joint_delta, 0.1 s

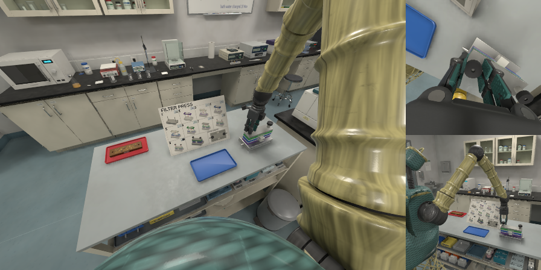R joints 143 10 -19 111 7 -31 127, 658 -447 147, 1 1 -100, 44 -90 0, 32. Torso joints 684. Base. Head -14 44. Camera 130 -20 687, 70 -17 -69, -24 -97 0

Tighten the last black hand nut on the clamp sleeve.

R495490495497515494532490
